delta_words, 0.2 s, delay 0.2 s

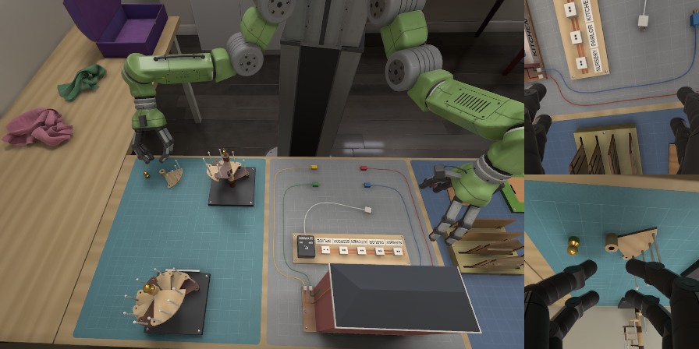R -350 656 490, 4 79 -61, 100 0 6, 28, tips 18 -22 147, 18 22 146, -18 22 147, -18 -22 147. L 404 595 270, -18 98 -9, 22 13 97, 126, tips 18 74 147, 18 -74 147, -18 -74 147, -18 74 147. Base. Camera 734, -2 84 54, 100 3 0

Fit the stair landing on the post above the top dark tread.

R right 2 down 44 near 22 tipaway 0 close 1t500499500i500500500m500500500r500501500 L right 0 B500500500
